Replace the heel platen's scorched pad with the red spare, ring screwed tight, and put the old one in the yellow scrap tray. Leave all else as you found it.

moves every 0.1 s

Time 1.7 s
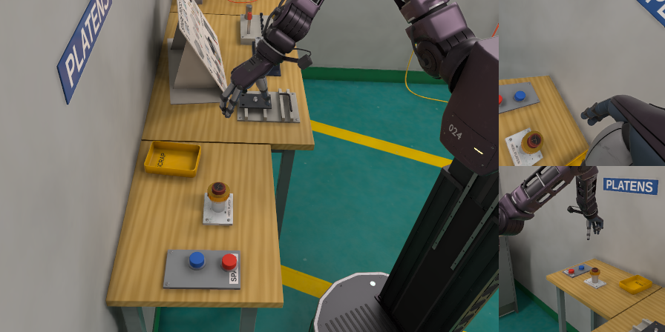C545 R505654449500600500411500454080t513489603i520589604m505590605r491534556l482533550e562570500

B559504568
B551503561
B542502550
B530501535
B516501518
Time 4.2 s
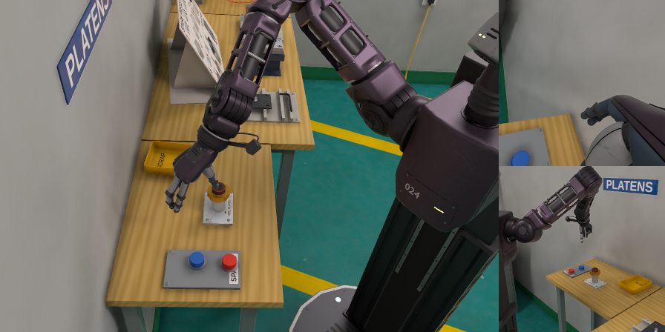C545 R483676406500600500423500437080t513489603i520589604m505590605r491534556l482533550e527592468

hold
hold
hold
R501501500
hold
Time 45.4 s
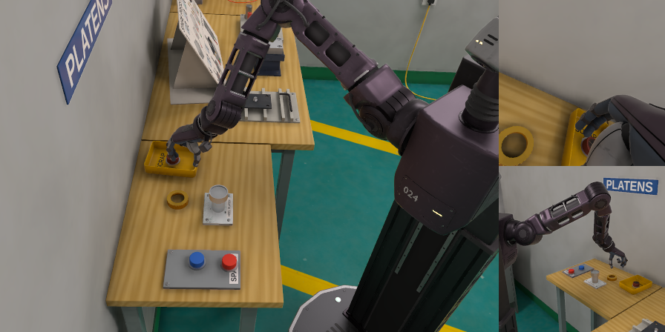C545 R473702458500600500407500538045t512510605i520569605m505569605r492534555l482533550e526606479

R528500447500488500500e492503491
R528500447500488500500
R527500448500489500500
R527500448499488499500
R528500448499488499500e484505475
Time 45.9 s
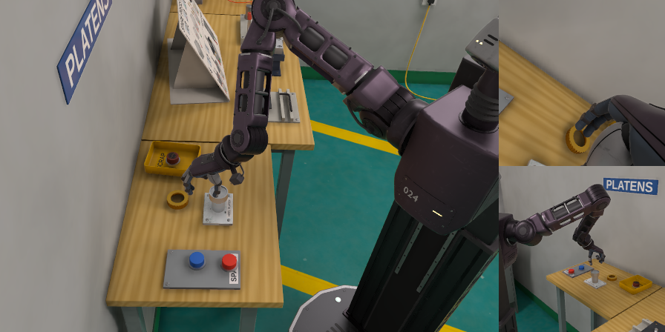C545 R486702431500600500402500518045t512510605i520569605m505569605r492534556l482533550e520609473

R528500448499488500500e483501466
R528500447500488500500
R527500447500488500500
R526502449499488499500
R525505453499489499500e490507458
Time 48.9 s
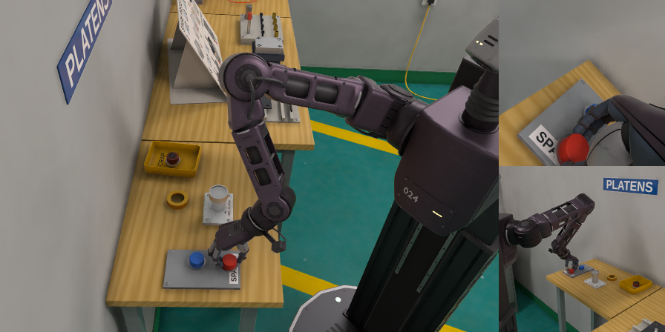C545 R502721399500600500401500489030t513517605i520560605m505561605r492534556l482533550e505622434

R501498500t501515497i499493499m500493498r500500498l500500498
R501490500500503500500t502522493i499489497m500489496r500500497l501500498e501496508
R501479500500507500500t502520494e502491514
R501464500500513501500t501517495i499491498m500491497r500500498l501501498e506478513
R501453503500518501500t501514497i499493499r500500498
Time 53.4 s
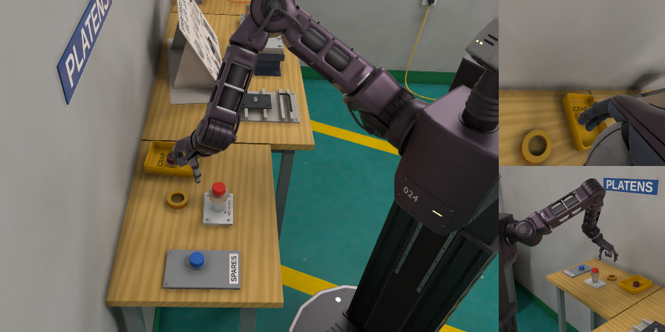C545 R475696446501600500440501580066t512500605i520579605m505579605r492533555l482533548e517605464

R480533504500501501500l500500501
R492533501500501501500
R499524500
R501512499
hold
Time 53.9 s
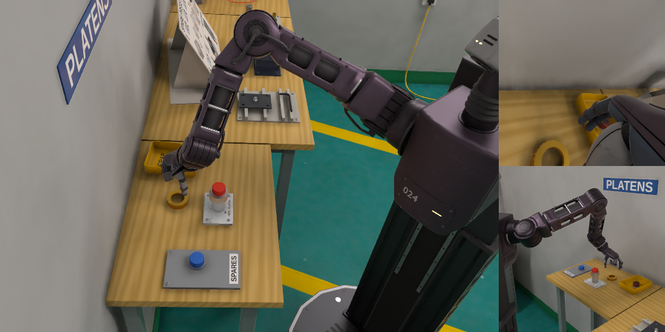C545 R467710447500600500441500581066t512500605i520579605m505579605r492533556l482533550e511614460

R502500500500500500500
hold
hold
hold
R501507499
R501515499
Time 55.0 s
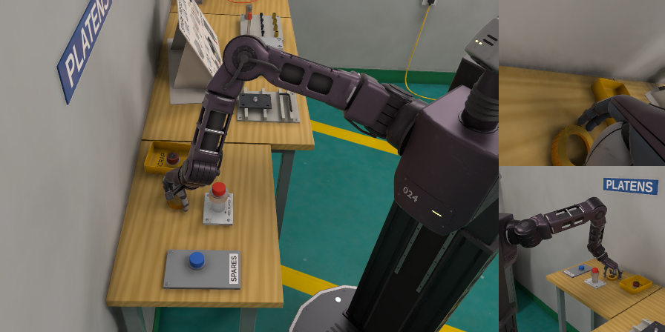C545 R467725447500600500441500581066t512500605i520579605m505579605r492533556l482533550e507624455

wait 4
R501499500
hold
hold
R501499500t500510500i500495500m500495500
hold
Ri500495500m500495500
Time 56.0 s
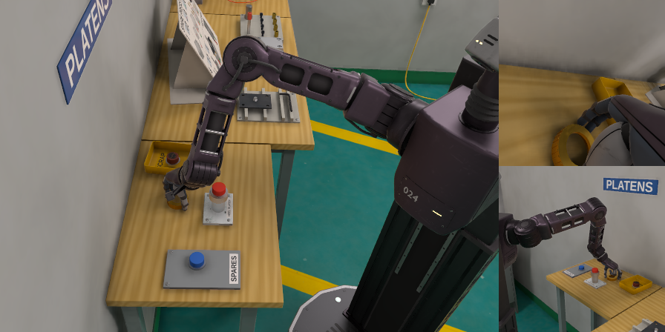C545 R467725447500600500441500581056t512507605i520575605m505575605r492533556l482533550e507624455

Rt500497500i500495500m500495500
R501499500i500495500m500495500
Rt501508499r500500499
Rt502529495i499489499m500489498r500500498l501500499
R501497500500499500500t504544486i498481497m500481495r500500497l501500498
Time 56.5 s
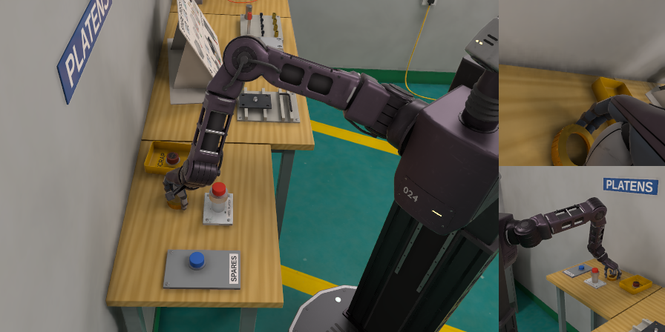C545 R467725447500600500441500581050t513507605i520570605m505571605r492533555l482533550e507624455

R501490500500498500500t503542486i498478496m500480494
R501479500500496500500t503536489i498480497m500481495r500500497l501500498
R502464499500491500500t501527494i498485498m500485497l500500498
R503451499500485500500t501519497i499489499m500489498r500500498e519464521
R508445498500480500500t500514498i499492499m500492498r500500498l500500498e526458525
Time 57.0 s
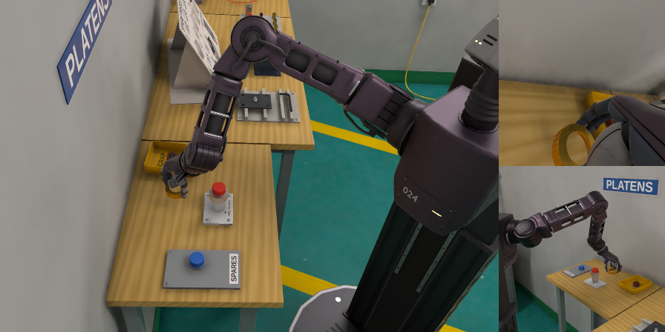C545 R467712447500600499431501573048t513510605i520570605m505571605r492533551l482533546e512615461

R516446497501477500500t500510499i499494500m500494499r500500498e530459526
R533462493501476501500t500508499i499495500m500495499r500500498l500501498e529468525
R548480490500477501500t500507500i499497500m500497500r500501499e525478522
R556496488500478500500i499495500m500496500
R553504489500479499500t501512499i499493500m500493499r499501500
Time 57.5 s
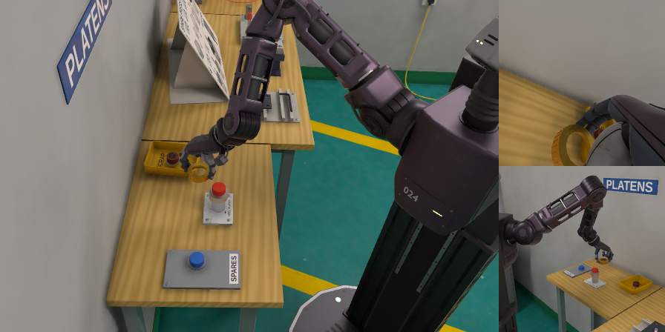C545 R484696444499600500408499540050t512508605i520570605m505571605r492534549l482534544e525600473

R537513492500484499500t501518498i499490499m500490498r499501500
R517518495500489500500t502526495i499487498m500487497r500501499l500501500
R504514498m500488497r500501499l500501499
R501506499500498499500t501523496i499489499m500489498
Rt501518498i499492500m500492499r500501499
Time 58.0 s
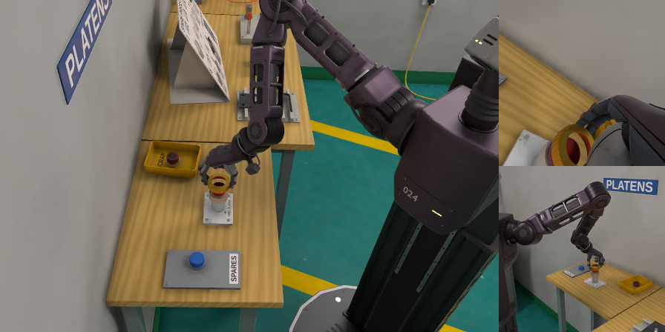C545 R494702442500600500403500523048t512509604i520569605m505570605r492535548l482535543e525606478

Rt501514499i499494500m500494499
Rt500510499i499495500m501495499r500501499
R500501499t500507499i499497499m501497499
R499504499i499496500m500496499r500500501l500499501
R499507498t500512500i499494500m500494499
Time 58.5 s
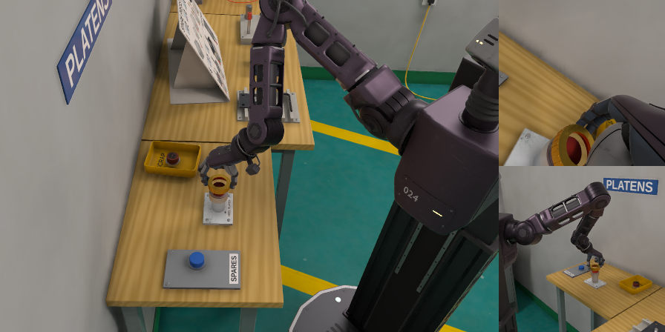C545 R494703442500600500403500523050t512508604i520570605m505570605r492536547l482535543e524606478

R500508498t501516499i499492500m500492499
R501508499t501518498i499491499m500491498r500500499l500501500
R501508500t501522497i499489499m500489498l500501499
R500507499i499488499
R501506499i499489499
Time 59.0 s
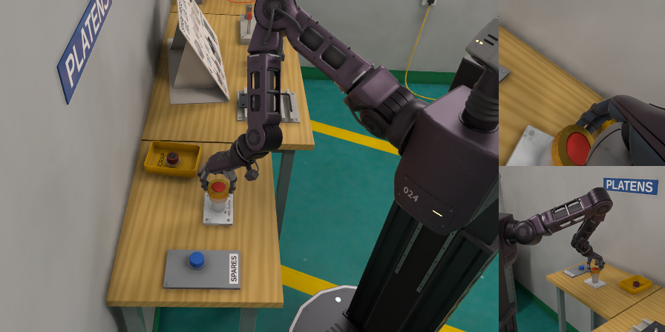C545 R494707441500600500403500523048t512509605i520569605m505570605r492536547l481535543e522612479

R501504499500504501500t501520497i499490499m500490498
R501502499500510501500t501519497i499491499m500491498e495507497
R501500499500520500500t502518498
R501500500500530499500t502517498i499492499m500492498e486501477
R501500500500541499500t502514498i499494499m500494499e481488454
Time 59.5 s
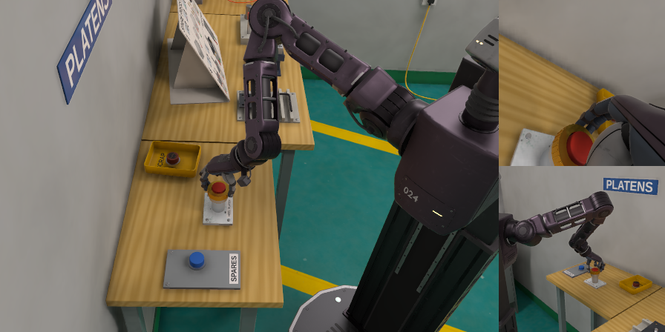C545 R494708441500600500412500547048t512508605i521569605m505570605r492536547l481535543e518615476

R501500499501551500500t501513499e480479434
R501500499501558500500t500513499e485487443
R501500499500560500500t500512499
R502500500499560500500t501512499e493505479
R502500500499559500500t502512499i498493500m500493499e494506485
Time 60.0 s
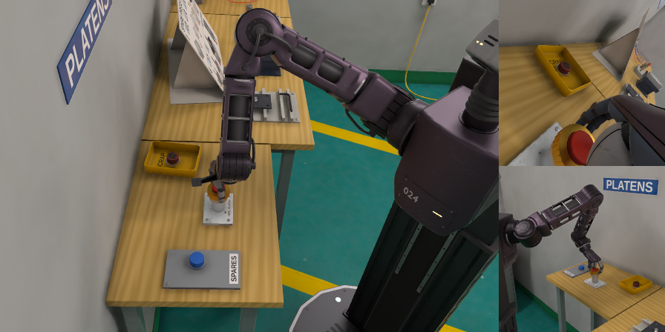C545 R494709442500600500489500599049t512508604i521570605m505570605r492536547l481535543e511610453

R502500499500560500500e495508490
R502500499500559499500e496509498
R502500499500560499500t501514499i499492500m500493499e496511501
R502500499500560500500t501515499m500492499e498508506
R502500499500559500500i499491500
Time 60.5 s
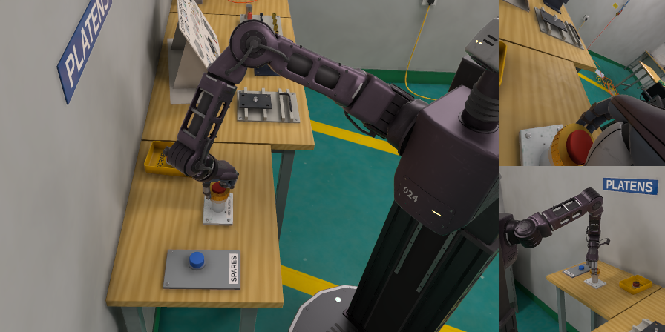C545 R494709441500600501580500560049t513509604i520570605m505570605r492536547l481535543e509614451

R502500499499560500500i499491499
R502500500499560500500t500515498
R502500500499559500500t499516498
R501499499500559500500
R501499499500559500500t500515499
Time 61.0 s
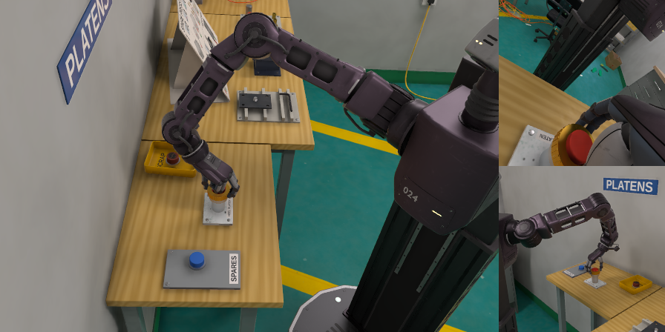C545 R494708442500600500592500460048t513509605i521570605m505570605r492536547l481535543e513618468

R501500499500559500500t500514499i498492500
R501500499500560500500t500513499m500493499
R501499499500560500500t500515498
R501499499500560500500t501519497i499490499m500491498
R500500499500560501500t501521497i499489499m500490498
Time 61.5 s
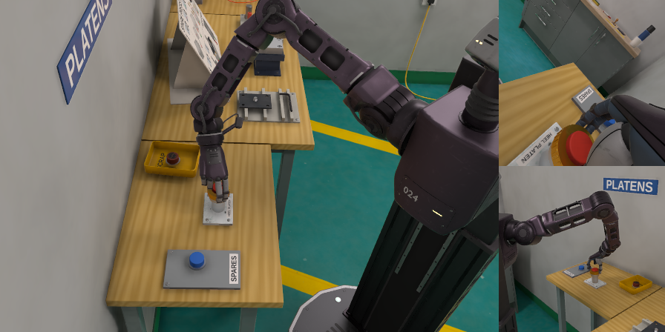C545 R494709441500600500511500401049t512508605i520569606m505570605r492536547l481535543e525613484

R500500499500559501500i499490499
R500499499500559500500t502519498i499492499m500492499
R500499500500559500500t502516498i499493499m500494499
R500500500501559500500t502514499i499494499e516525525
R500500500501559500500t502512499i498494500m500495499
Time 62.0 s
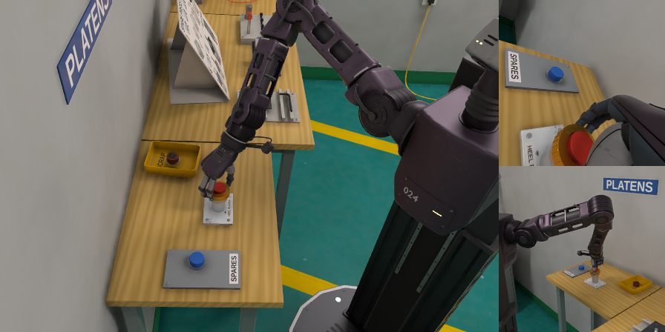C545 R494709441501600499420500440049t512509604i521570605m505571605r492536547l481535543e536617496

R500499500501553500500t502510499m500494499
R500499500501543501500i498492500m500492499
R500499500501528501500t502513499i499489499m500490499
Rt501517498i499487499m500488498
Rt501518498
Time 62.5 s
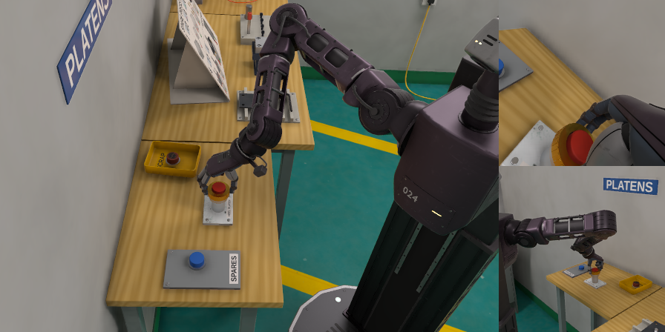C545 R494709441500600500400500499049t513510604i520571605m505571605r492536547l481535543e533628497

Rt500517498i498488499m500489498
R500499500500500501500t500515498i498491499m500491498
Rt500513499m500492499
Rt500512499i498492500
Rt500509499i499493500m500493499
R500500500501499500500t500503500i500498500m500498500
R500500500501497500500t500499500i500501500m500501500
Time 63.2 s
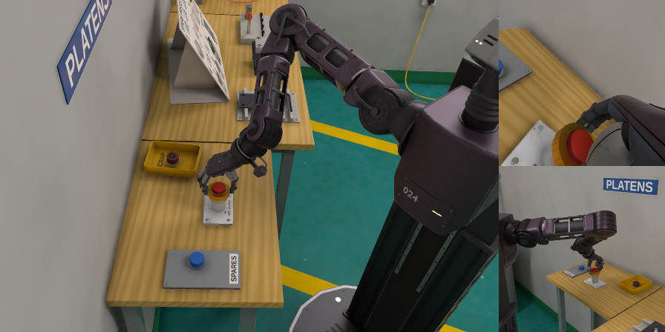C545 R494709441500600500400500500050t513510605i521573605m505573605r492536547l481535543e533629497

R500499500501488500500t500497500i500503500m500503500
R499499500500476501500t500495500i500504500m500504500
R499500499500460501500t500492500i500505500m500506500r500500501l501498502
R499500500500448500500t500494500i500502500m500503500r500498505l500499502
R499499500500442500500t500497500m501500500r500499504l501499505
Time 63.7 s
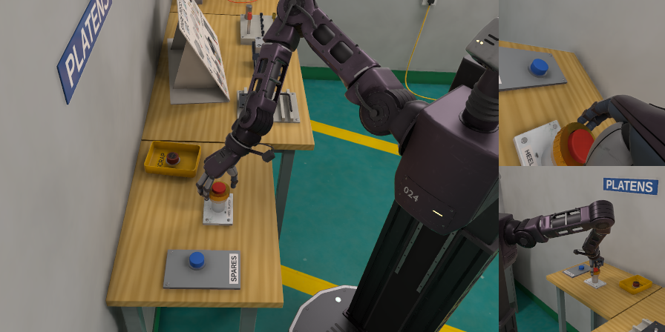C545 R494709442501600500412501452063t513502605i521578605m505578605r492535549l482534544e537620497

R499499499500441501500m500498500l500499503
R499499498500440501500m500499500r500500502l500500502e477479469
R499500498500441500500l500500501
R501500500500441499500r500500502l500500501
R501500500500441499500l500500501
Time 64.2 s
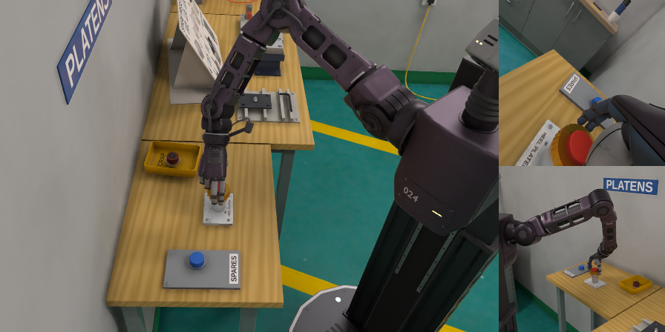C545 R494709441500600500496500400063t513502605i520577605m505577605r492534553l482533548e526612484

R501500499500442500500r500500502l500500501e476516478
R501500499500442500500l501500501
R502499499500442499500r500499502l501499502
R502499500500442499500l500500501
R501500499500442500500l500500501e480504462
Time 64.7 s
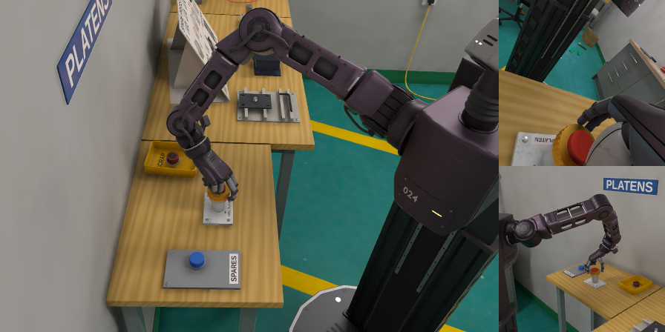C545 R494709442500600500584500445063t513502605i520577605m505577605r492534556l482533550e515619472

R501500498500443500500
R502500498500443500500
R502499499500443500500
R501499500500442500500
R501499500501442500500
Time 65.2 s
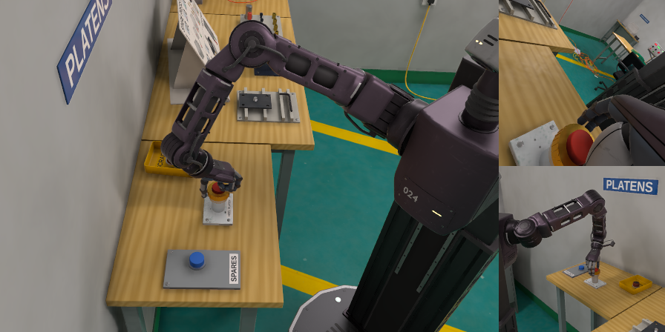C545 R494709442500600500586500551063t513502605i520577605m505577605r492533556l482533550e509616454

R501500500500441500500
R501499499500441500500
R501499500500443500500e504488496
R501499500500443501500e504493509
R500500500499442501500e505495516
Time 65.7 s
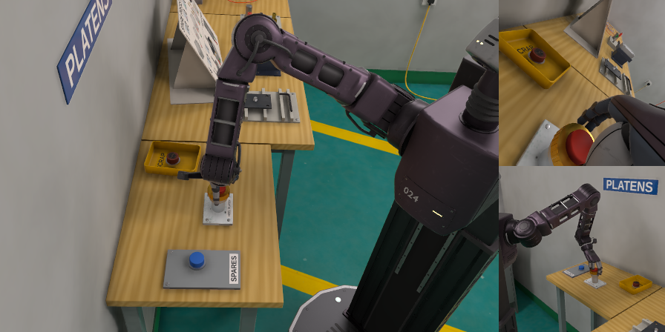C545 R494709442500600500501500600063t513502605i520577605m505577605r492533556l482533550e510610449

R500500500500441501500
R501500500500442500500e507497525
R501499499500442500500
R500500499500442501500
R500500499500444501500
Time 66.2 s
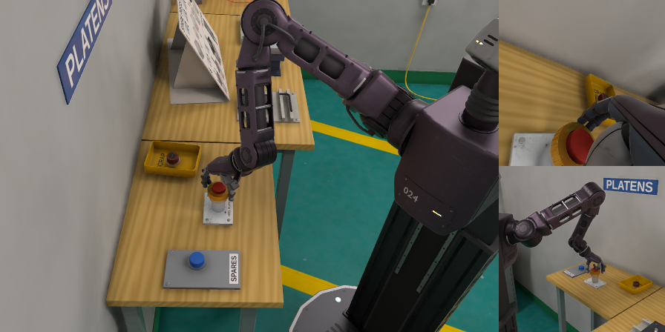C545 R494709442501600500415500553063t513502605i520577605m505577605r492533556l482533550e514607460

R501499498500453501500
R501499499500465500500
R501499499500481500500e508500518
R500500499
hold
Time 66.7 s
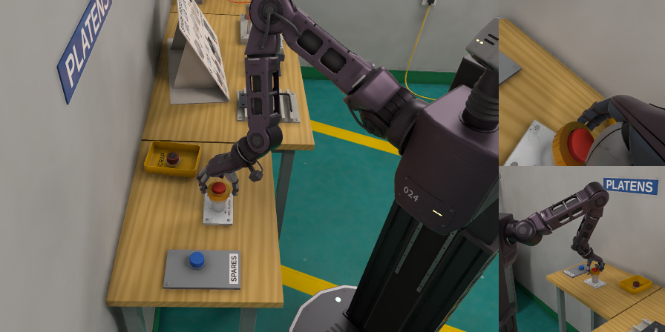C545 R494709442501600500401500513063t513502605i520577605m505577605r492533556l482533550e519606470

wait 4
R500500499
hold
hold
R500499499
hold
hold
Rt500510500i499490500m500495500
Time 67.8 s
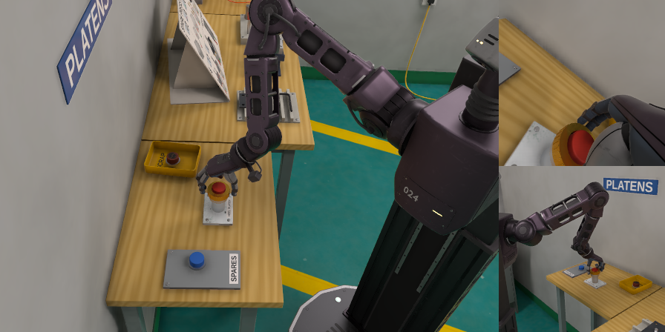C545 R494709441500600500401500514063t513502605i520577605m505577605r492533556l482533550e519607470

Re502504507
R501500499500502501500t500503500i500496500m500495500
R501500500500506501500t500497500m500495500e500507506
R501500500500517500500t500500499m500499500
R501500499500530500500t501519498i499490499m500492498r500500498l500500499
